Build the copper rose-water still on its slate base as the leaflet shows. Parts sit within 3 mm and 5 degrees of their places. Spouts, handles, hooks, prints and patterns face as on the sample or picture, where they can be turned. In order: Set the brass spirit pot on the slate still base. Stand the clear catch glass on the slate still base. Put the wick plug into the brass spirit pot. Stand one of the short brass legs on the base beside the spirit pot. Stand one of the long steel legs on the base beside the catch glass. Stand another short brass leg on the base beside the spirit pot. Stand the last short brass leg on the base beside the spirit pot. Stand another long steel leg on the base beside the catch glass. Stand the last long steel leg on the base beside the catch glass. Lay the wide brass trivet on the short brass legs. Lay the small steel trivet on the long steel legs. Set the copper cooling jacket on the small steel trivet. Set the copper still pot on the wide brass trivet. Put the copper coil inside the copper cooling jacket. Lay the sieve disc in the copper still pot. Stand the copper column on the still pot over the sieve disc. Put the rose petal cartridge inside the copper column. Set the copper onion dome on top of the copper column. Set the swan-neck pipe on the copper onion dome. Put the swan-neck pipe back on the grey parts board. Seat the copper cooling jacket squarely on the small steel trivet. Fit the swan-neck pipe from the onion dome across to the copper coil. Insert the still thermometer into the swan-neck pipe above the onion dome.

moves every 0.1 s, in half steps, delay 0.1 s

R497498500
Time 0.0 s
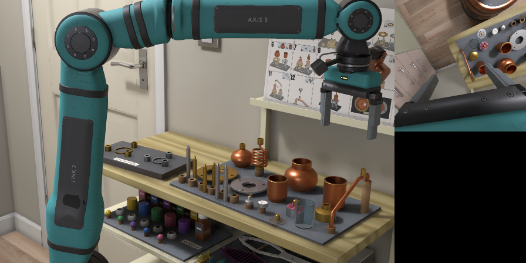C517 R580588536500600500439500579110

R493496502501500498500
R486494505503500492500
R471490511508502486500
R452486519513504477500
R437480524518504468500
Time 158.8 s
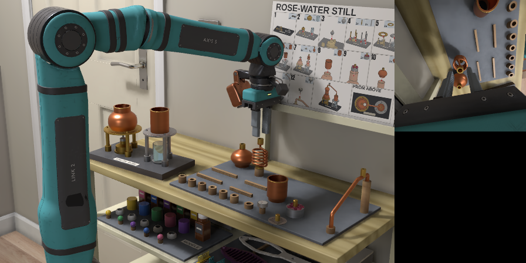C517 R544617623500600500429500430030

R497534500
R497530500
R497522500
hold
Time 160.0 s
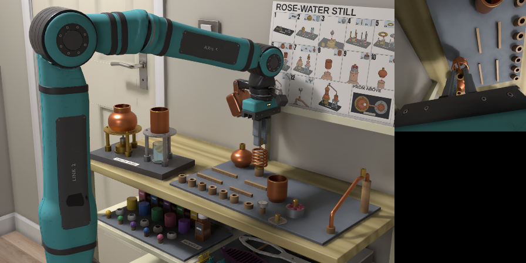C517 R544624623500600501429500430016

hold
hold
R499488499
R499478499
R499466499
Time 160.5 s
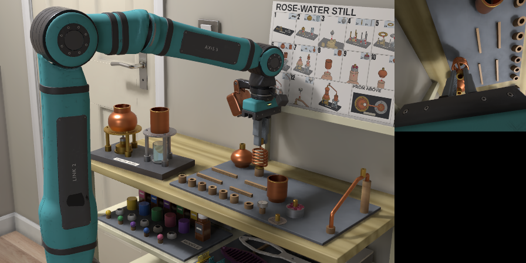C517 R544623623499600500429500430016

R497456500
R492436500
R482416504
R460398509500498500500
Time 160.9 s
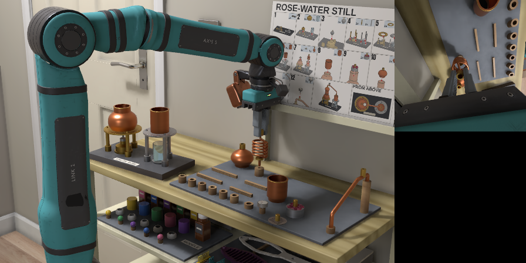C517 R544616623500600500429500430016

R438392515
R417394519500496500500
R403404524500496500500
R391416527500494500500
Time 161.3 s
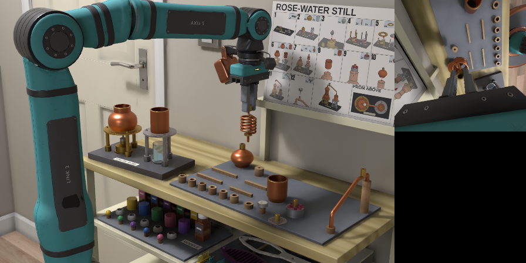C517 R534599626500600500430500429016

R385424529
R378432529500496500500
R376440530500496500500
R372448530501494501500
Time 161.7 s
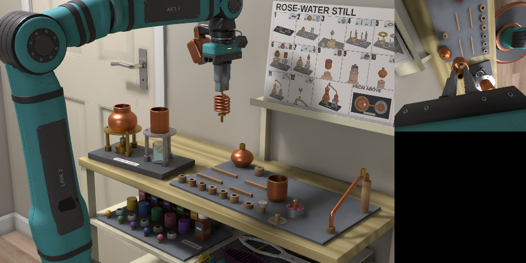C517 R515586631501600500431500427016

R370454531501494501500
R368460531
R370466532500496500500
R379474530
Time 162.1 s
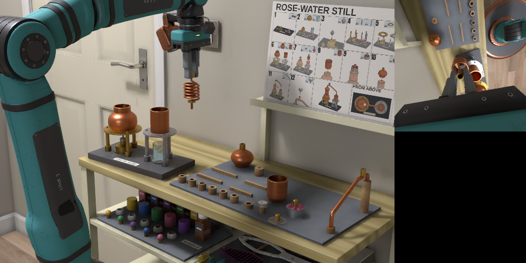C517 R493579636501600500434501425016

R392484526501496501500
R415496521
R437508515
R464526510
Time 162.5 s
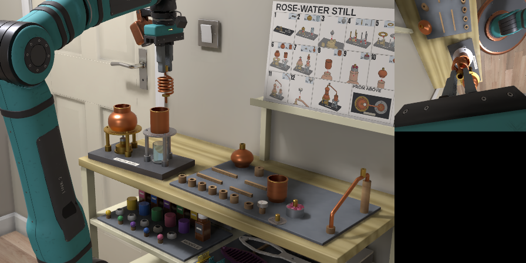C517 R477577641501600500435501424016

R481538503
R493542501
R496538498
R499528498
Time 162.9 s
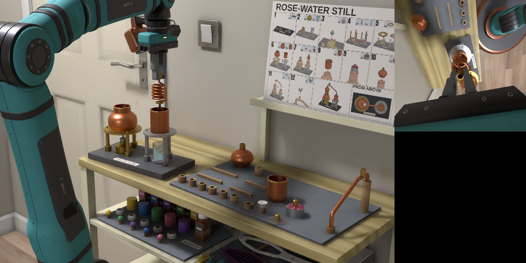C517 R473582642500600500435501424016

R499520498
R499510498
hold
hold
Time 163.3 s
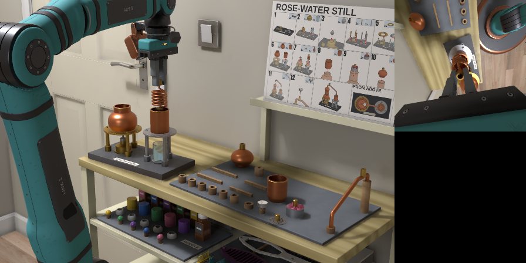C517 R473587642500600501435501424016

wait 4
R499500498
R500502497498502501500
R500506497
R500510497
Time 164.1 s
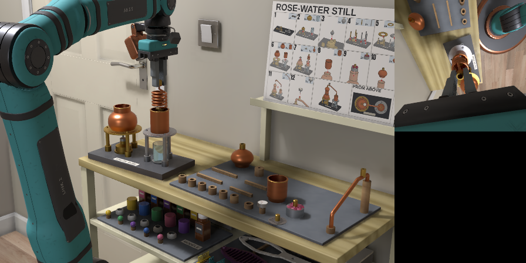C517 R473587642500600500435500424016

R499512498498500501500
R499512498
R499510498
R499510498
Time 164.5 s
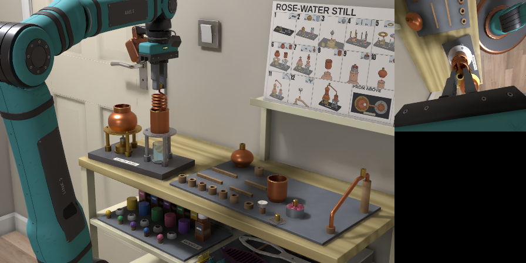C517 R473589642499600499434499424016

R499510498
R499512498
R499512498
R499512498
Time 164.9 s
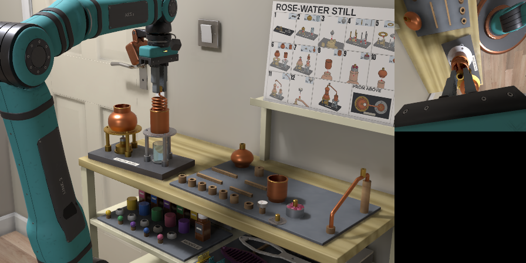C517 R473591642499600499435499424016

R499510498
R499510498
R497510497
R497512497
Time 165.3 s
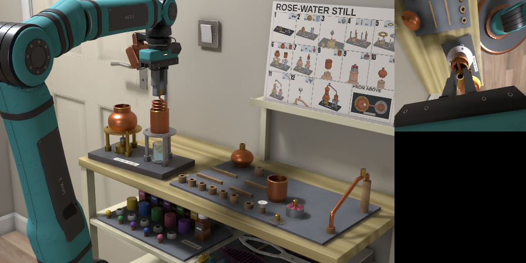C517 R473594642499600499435499424016

R499512498
R499512498
R499512498
R499512498
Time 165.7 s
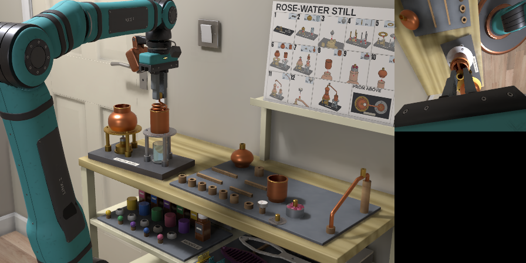C517 R473596642499600499435499424016

R499510498
R499510498
R499510498
R499512498
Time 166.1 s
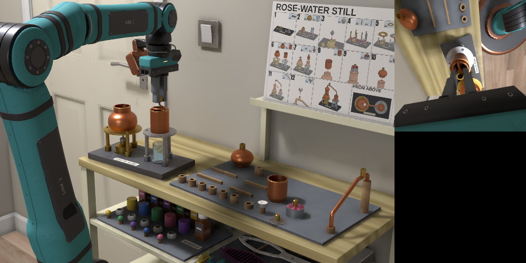C517 R473598642499600499435499424016

R499512498
R499512498
R499510498
R499510498
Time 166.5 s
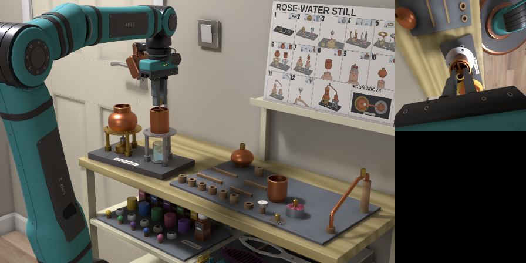C517 R473601642499600499435499424016

hold
hold
R499500498
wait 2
R499500498500500500512
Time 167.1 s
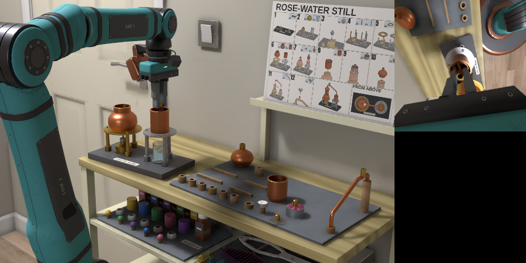C517 R473602642499600499435499424016

hold
hold
hold
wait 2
R499486498
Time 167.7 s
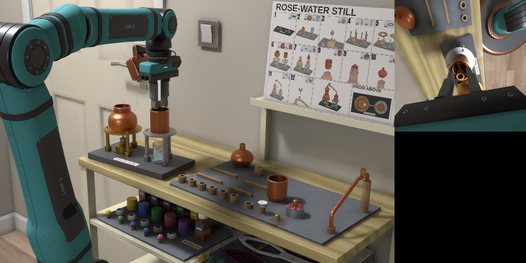C517 R473602642499600499435499424028

R500474497
R503464495
R509464487
R524472466
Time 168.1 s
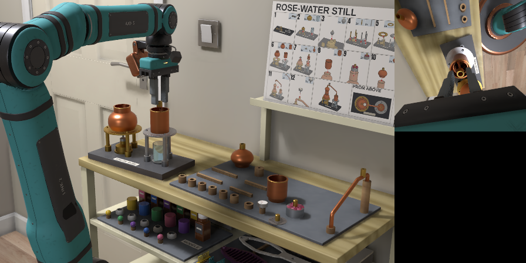C517 R474599641499600499435499424028

R542484442
R564496418
R578504404
R586510394
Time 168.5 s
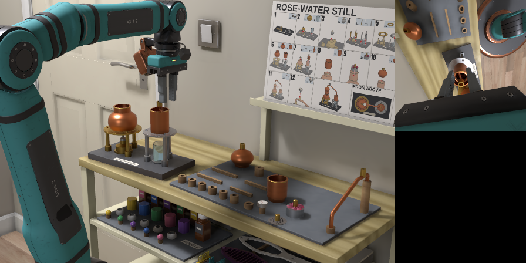C517 R481596632499600500435499424028

R587516390
R589520389
R589522389500500497497
R586524389
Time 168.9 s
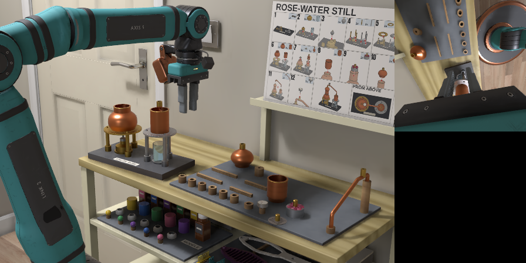C517 R496599614498600500435499424027

R586528389
R586530389
R587532390
R586536391
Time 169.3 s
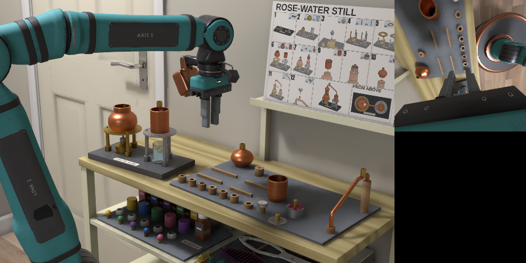C517 R509603598499600501435500424025

R586540391
R584544393
R584546393
R581552395
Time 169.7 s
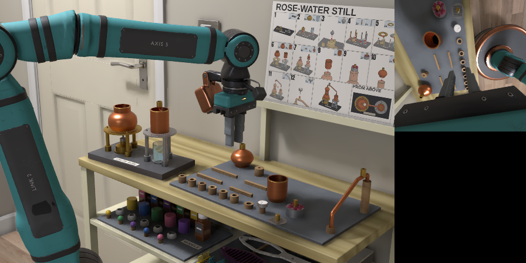C517 R525611579499600501435500424025

R581558398
R578566401
R575574406
R564580418
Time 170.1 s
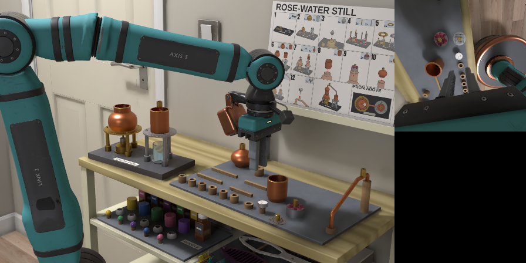C517 R538620562499600501435500424025

R552582434
R534576454
R520566472
R508550488
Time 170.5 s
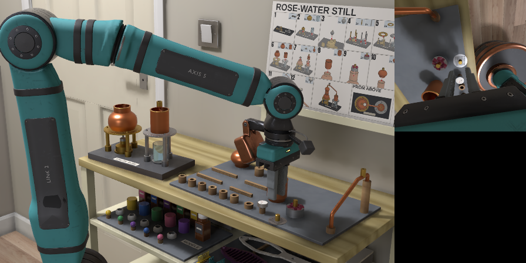C517 R546632552499600501435500424025

R500534494
R499518498
hold
hold
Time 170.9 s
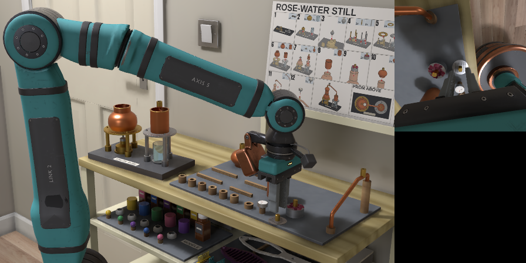C517 R548640551500600500435500424025

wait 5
R497498503
hold
hold
hold
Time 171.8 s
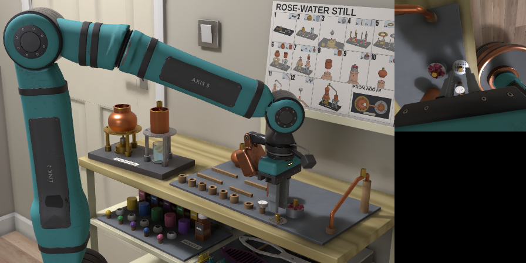C517 R547640551500600500435500424025

hold
R497510497
R497522497499500498500
R497530497
R499526498
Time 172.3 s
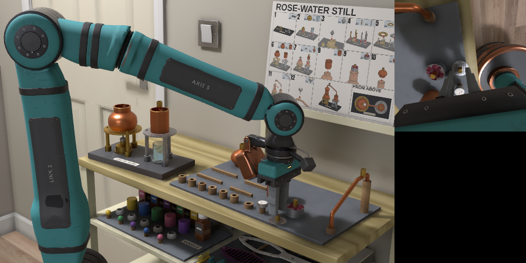C517 R547642551500600500435500424025

R499516498
hold
hold
R498498501502500499475
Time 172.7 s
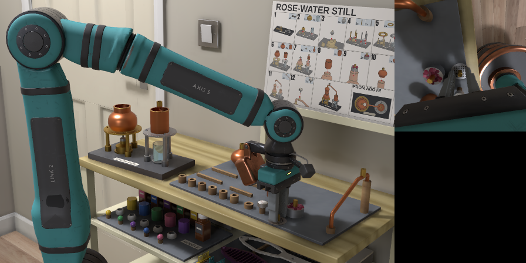C517 R547645551500600499435500424025

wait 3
R497498500
hold
hold
R497486500
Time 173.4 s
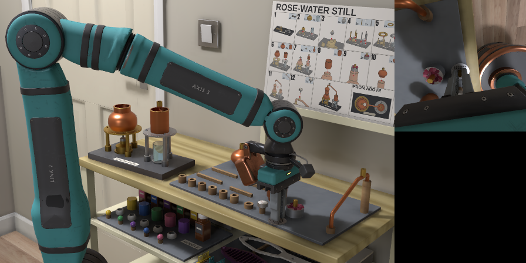C517 R547645551500600500435500424009

R497470503
R489440509
R480416520
R463398537500498500500
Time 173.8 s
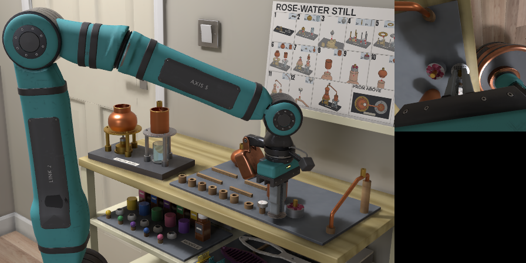C517 R547640552501600500435500424009

R449392555
R434398570500496500500
R426406579500496500500
R418418585500494500500
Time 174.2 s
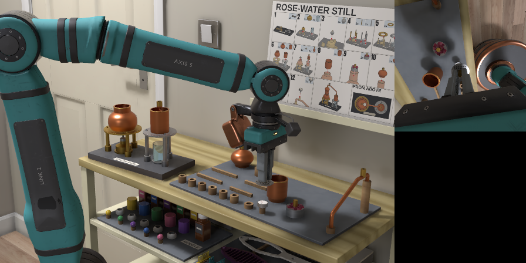C517 R539623561501600500436500424009

R415424589501494502500
R413434592501492502500
R410440596501492502500
R409446598501492502500
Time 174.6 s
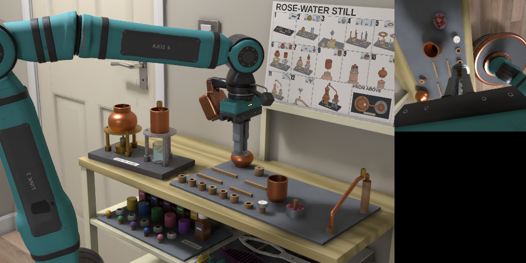C517 R525610575501600499438500421009

R407448599501494502500
R406452598501494502500
R405456600503494500500
R403462601503492500500
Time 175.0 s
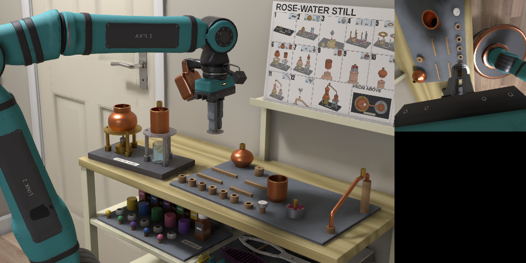C517 R510602592501600499441499419009

R404464603503492500500
R403468602501492502500
R404470604501492502500
R403474603501492502500
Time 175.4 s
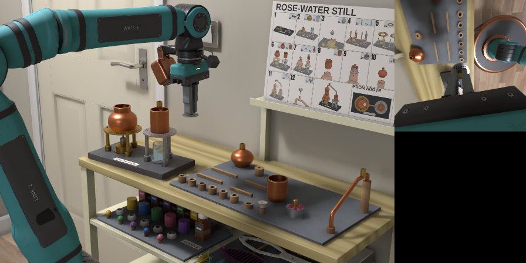C517 R494596609501600499445500417009

R401476605
R401480605501494502500
R401484606502494503500
R401488606502492503500
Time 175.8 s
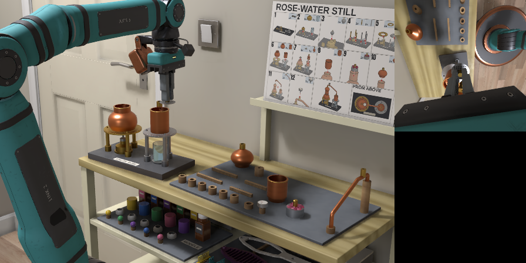C517 R478592626501600499448500415009

R401492606501492502500
R401498607501492502500
R400504608501494502500
R403514605
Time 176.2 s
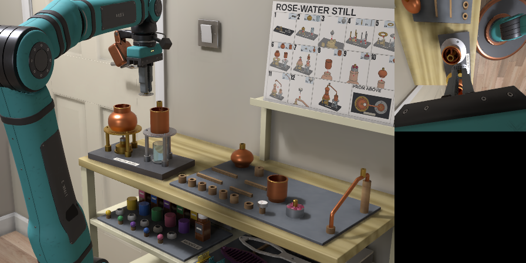C517 R464591641501600499451499413009

R406524599501496502500
R419536585
R433544570
R456548546
